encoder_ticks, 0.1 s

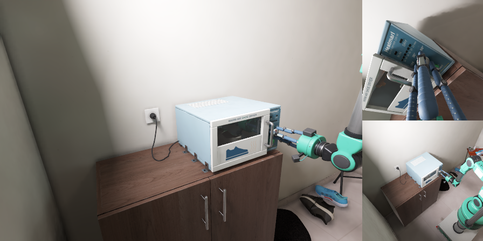R joints 18 5 73 95 -18 -84 18, 712 -128 121, 100 0 0, 0 -96 -27, 37. Torso joints 287. Camera 116 638 486, 88 -38 -30, -41 -91 -7
2256,2106,2883,3129,1838,1094,2251,37,287

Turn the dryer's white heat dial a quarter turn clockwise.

2257,2119,2864,3142,1838,1090,2533,15,287
